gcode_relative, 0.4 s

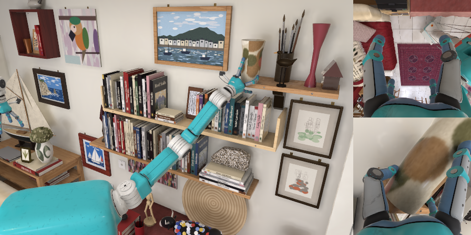R 243 -896 1175, 32 -84 43, -93 -37 -2, 78, tips 0 -43 123, 96 0 109, 0 48 123, -97 0 108. L 457 282 935, 0 0 -100, 0 -100 0, 126, tips 0 73 123, 73 0 123, 0 -73 123, -73 0 123. Camera -906 -246 1450, 90 -23 -36, -24 -97 0

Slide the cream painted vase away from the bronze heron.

T1 G91 G1 X0.0 Y0.0 Z0.0 A0.0 B0.0 C0.0 S126.1
T1 M100 (thumb) 0.0 -77.3 12.6
T1 M100 (index) 7.3 0.0 -7.3
T1 M100 (middle) 0.0 93.4 22.0
T1 M100 (ring) -7.2 0.0 -7.2
